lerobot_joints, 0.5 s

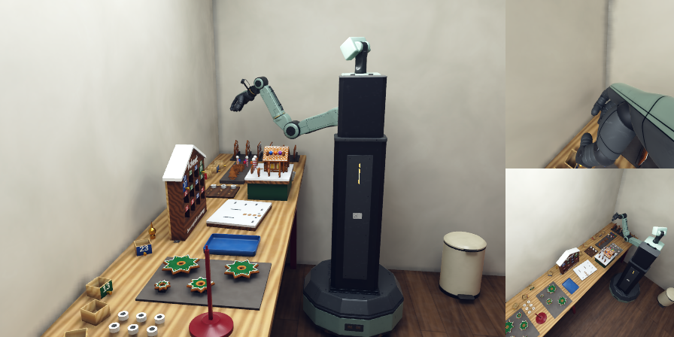R joints -74 62 87 -4 -101 59, 273 753 1201, -32 53 -79, 89 45 -7, 26, tips 22 25 129, 22 88 130, 8 52 90, -13 49 80. Torso joints 545. Base. Camera -2396 171 1611, 95 16 -28, 16 -99 -2
{"j1.pos": -73.8, "j2.pos": 62.3, "j3.pos": 86.8, "j4.pos": -4.4, "j5.pos": -101.2, "j6.pos": 58.6, "grip.pos": 23, "thumb_x.pos": 21.9, "thumb_y.pos": 24.7, "thumb_z.pos": 128.6, "index_x.pos": 22.2, "index_y.pos": 87.8, "index_z.pos": 130.0, "middle_x.pos": 7.8, "middle_y.pos": 52.3, "middle_z.pos": 89.6, "ring_x.pos": -13.4, "ring_y.pos": 48.5, "ring_z.pos": 80.0, "t1.pos": 545.1, "forward.pos": 0.0, "left.pos": 0.0, "turn_left.pos": 0.0}

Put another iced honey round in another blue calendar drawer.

{"j1.pos": -78.4, "j2.pos": 49.8, "j3.pos": 99.6, "j4.pos": -7.8, "j5.pos": -106.2, "j6.pos": 50.8, "grip.pos": 23, "thumb_x.pos": 21.9, "thumb_y.pos": 24.5, "thumb_z.pos": 128.6, "index_x.pos": 22.2, "index_y.pos": 88.0, "index_z.pos": 130.0, "middle_x.pos": 7.8, "middle_y.pos": 51.8, "middle_z.pos": 89.4, "ring_x.pos": -13.4, "ring_y.pos": 49.2, "ring_z.pos": 79.9, "t1.pos": 545.1, "forward.pos": 0.2, "left.pos": 0.0, "turn_left.pos": 0.0}
